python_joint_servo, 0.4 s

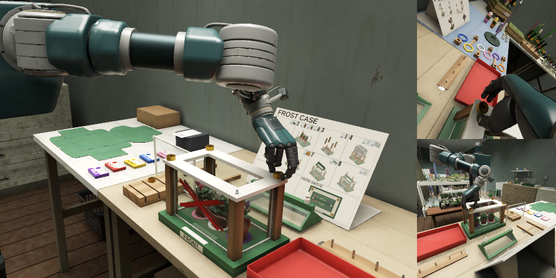R joints 87 49 -106 95 -117 102 -37, 536 -306 217, 1 0 -100, -8 -100 0, 30, tips 15 24 124, 24 70 125, 6 70 125, -10 41 60, -22 40 55. Torso joints 866. Base. Camera -129 -849 565, 60 74 -30, 78 -63 1
arm.servo_j([1.523, 0.847, -1.842, 1.651, -2.036, 1.773, -0.651])
arm.gripper.move(0.030)
arm.move_thumb(0.015, 0.024, 0.124)
arm.move_index(0.024, 0.070, 0.125)
arm.move_middle(0.006, 0.070, 0.125)
arm.move_ring(-0.010, 0.041, 0.060)
arm.move_little(-0.022, 0.040, 0.055)
torso.move(0.866)
base.move(0.000, 0.000, 0.000)

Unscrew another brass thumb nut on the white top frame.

arm.servo_j([1.577, 0.677, -1.953, 1.208, -1.466, 1.859, -0.063])
arm.move_thumb(0.015, 0.025, 0.124)
arm.move_middle(0.006, 0.069, 0.125)
arm.move_ring(-0.010, 0.040, 0.066)
arm.move_little(-0.021, 0.039, 0.060)
